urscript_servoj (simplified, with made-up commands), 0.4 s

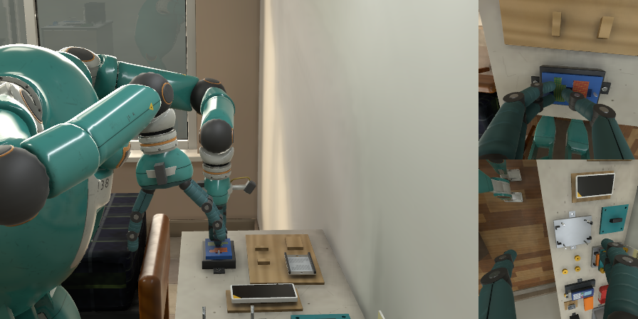R joints 42 85 -13 143 90 -99 66, 319 -297 986, 16 -4 -99, 99 -1 16, 126, tips 0 -75 146, 12 74 147, -12 74 147. L joints 85 35 -76 108 -104 91 3, 379 35 845, 1 9 -100, 5 -99 -9, 9, tips 0 14 145, 12 -12 146, -12 -12 146. Torso joints 466. Camera 405 -1263 1391, 2 96 -27, 100 -1 1
right: servoj([0.7363, 1.4785, -0.2332, 2.4883, 1.5710, -1.7356, 1.1605])
right: rq_move(0)
right: set_thumb([0.000, -0.075, 0.146])
right: set_index([0.012, 0.074, 0.147])
right: set_middle([-0.012, 0.074, 0.147])
left: servoj([1.4777, 0.6034, -1.3281, 1.8804, -1.8134, 1.5944, 0.0549])
left: rq_move(237)
left: set_thumb([0.000, 0.014, 0.145])
left: set_index([0.012, -0.012, 0.146])
left: set_middle([-0.012, -0.012, 0.146])
set_torso([0.466])

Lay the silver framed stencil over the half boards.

left: servoj([1.4938, 0.6101, -1.3128, 1.8912, -1.7915, 1.6100, 0.0600])
left: rq_move(235)
left: set_index([0.012, -0.013, 0.147])
left: set_middle([-0.012, -0.013, 0.146])
